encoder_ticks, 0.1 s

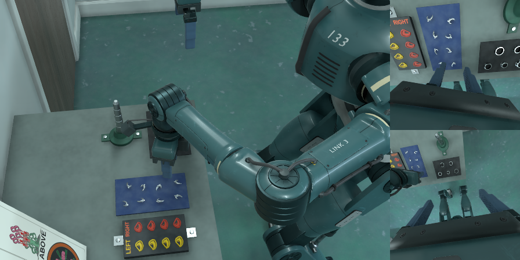R joints 105 26 -69 96 -72 115 -103, 406 -91 313, 0 0 -100, 0 -100 0, 110. L joints 91 29 -96 93 -90 84 -138, 479 100 74, 0 0 -100, -38 -93 0, 43. Torso joints 333. Base. Camera 562 753 978, -14 -63 -77, -98 20 1
3239,2345,1264,3142,1225,3358,872,110,3079,2376,960,3108,1028,3009,481,43,333,0,0,2048

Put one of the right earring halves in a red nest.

3239,2345,1264,3142,1225,3358,872,110,3066,2385,953,3123,1015,2997,485,19,333,0,0,2048
